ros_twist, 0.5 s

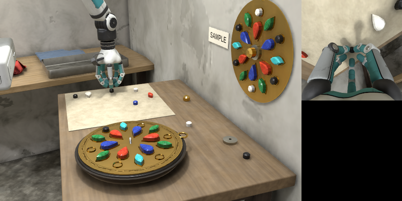R 502 324 41, -1 -1 -100, 19 98 -1, 28, tips 0 -22 147, 21 -7 147, 13 18 147, -13 18 146, -21 -7 147. Base. Camera 258 -916 470, 30 88 -38, 94 -33 -3

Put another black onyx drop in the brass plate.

twist: {linear: {x: 0.001, y: 0.003, z: -0.019}, angular: {x: 0.01, y: 0.00, z: -0.02}}
gripper: {position: 0.029}
thumb: {thumb_x: 0.000, thumb_y: 0.000, thumb_z: 0.000}
index: {index_x: 0.000, index_y: 0.000, index_z: 0.000}
middle: {middle_x: 0.000, middle_y: 0.000, middle_z: 0.000}
ring: {ring_x: 0.000, ring_y: 0.000, ring_z: 0.000}
little: {little_x: 0.000, little_y: 0.000, little_z: 0.000}
cmd_vel: {linear: {x: 0.000, y: 0.000}, angular: {z: 0.000}}
